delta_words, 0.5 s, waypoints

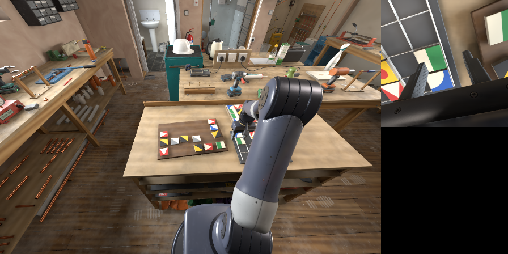R 285 612 495, -1 100 1, -100 -1 -5, 58. Base. Camera 674, 0 72 69, 100 0 0

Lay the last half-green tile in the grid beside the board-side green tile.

R left 91 up 4 near 20 ccw 2 B500500500
